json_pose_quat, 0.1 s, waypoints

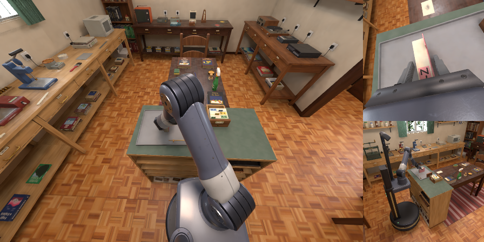R 555 276 934, 68 5 -73, 6 -100 -1, 52. Base. Head 1 51. Camera 17 156 1598, 62 1 -78, 2 -100 0
{"arm": {"position": [0.555, 0.276, 0.934], "rotation": [0.015, -0.930, -0.026, -0.365], "gripper": 0.052}, "base": [0.000, 0.000, 0.000], "head": [0.021, 0.898]}

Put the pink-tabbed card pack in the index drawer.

{"arm": {"rotation": [0.013, -0.930, -0.024, -0.366], "gripper": 0.026}, "base": [0.001, -0.001, 0.000], "head": [0.020, 0.896]}
